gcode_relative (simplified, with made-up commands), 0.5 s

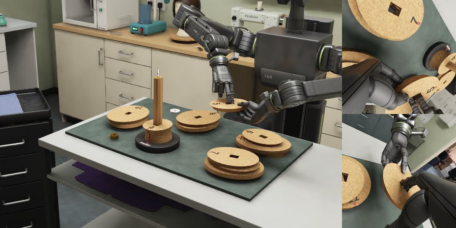R 536 -34 1042, 2 2 -100, 67 74 3, 81, tips 13 -11 103, 21 92 103, 6 93 105, -8 33 56, -18 33 50. L 576 47 1039, -18 -98 2, -7 3 100, 8, tips 13 -28 104, 18 -49 105, 4 -48 105, -11 -46 102, -23 -45 92. Base. Camera 1923 733 1591, -76 -54 -36, -59 81 2

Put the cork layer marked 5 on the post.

T1 G91 G1 X-1.2 Y-3.9 Z21.7 A0.0 B0.1 C-1.0 S80.1
T1 M100 (index) -1.4 -1.9 1.0
T1 M100 (middle) 0.2 -3.2 -0.7
T2 G91 G1 X0.0 Y0.0 Z0.0 A0.0 B0.0 C0.0 S0.0
